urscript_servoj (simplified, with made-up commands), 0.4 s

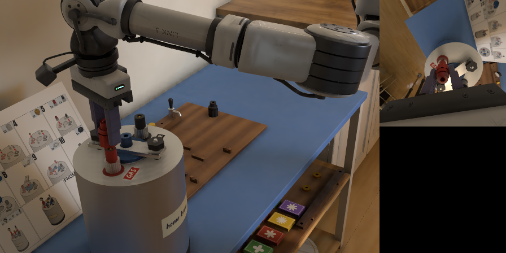R joints -86 103 83 82 78 99 116, 654 393 338, 0 0 -100, 91 -42 0, 30. Torso joints 633. Base. Camera 215 1001 776, 36 -78 -51, -92 -39 -5
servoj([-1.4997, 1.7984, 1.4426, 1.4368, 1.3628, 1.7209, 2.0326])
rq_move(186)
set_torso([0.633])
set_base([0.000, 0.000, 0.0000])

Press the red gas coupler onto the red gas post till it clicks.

servoj([-1.4990, 1.7899, 1.4519, 1.4415, 1.3656, 1.7176, 2.0208])
rq_move(255)
set_base([0.000, 0.000, -0.0001])
